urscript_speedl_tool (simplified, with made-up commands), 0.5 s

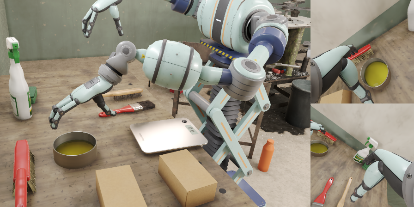R -157 250 1010, 0 100 0, -92 0 -40, 96, tips 15 -12 123, 21 106 124, 4 106 125, -13 107 122. L -163 418 697, -4 100 -3, 88 5 47, 96, tips 15 36 106, 21 -130 107, 4 -131 108, -13 -131 104. Camera 532, 3 45 89, 100 -7 0

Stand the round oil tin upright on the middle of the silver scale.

right: speedl(in_tool([0.000, 0.000, 0.000, 0.00, 0.00, 0.00]), a=5)
right: rq_move(0)
right: set_thumb([0.000, 0.000, 0.000])
right: set_index([0.000, 0.000, 0.000])
right: set_middle([0.000, 0.000, 0.000])
right: set_ring([0.000, 0.000, 0.000])
left: speedl(in_tool([0.036, -0.039, 0.015, 0.00, 0.00, 0.00]), a=5)
left: rq_move(0)
left: set_thumb([0.000, 0.000, 0.000])
left: set_index([0.000, 0.000, 0.000])
left: set_middle([0.000, 0.000, 0.000])
left: set_ring([0.000, 0.000, 0.000])
